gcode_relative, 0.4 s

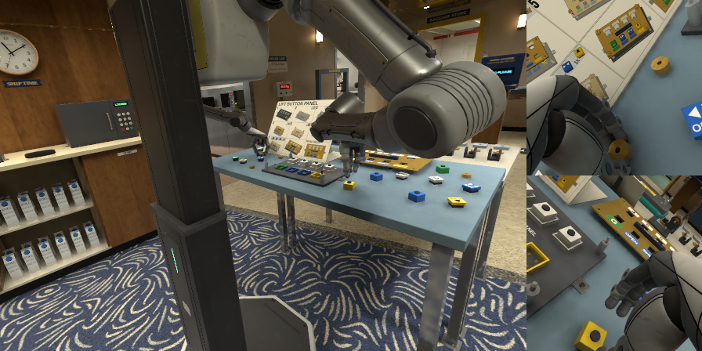R 364 -210 915, 0 0 -100, 97 23 0, 43, tips 14 21 134, 26 81 135, 7 80 135, -11 43 71. L 496 388 866, 0 0 -100, -87 50 0, 17, tips 16 -33 134, 26 -66 135, 7 -66 135, -11 -46 60. Base. Camera -352 -622 1196, 61 72 -33, 74 -66 -9

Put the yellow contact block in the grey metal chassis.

T1 G91 G1 X-0.7 Y1.5 Z-36.9 A0.0 B0.0 C0.0 S31.7
T1 M100 (thumb) 0.7 7.2 0.0
T1 M100 (index) 0.0 -6.5 0.0
T1 M100 (middle) 0.7 -6.8 0.0
T2 G91 G1 X0.0 Y0.0 Z0.0 A0.0 B0.0 C0.0 S2.5
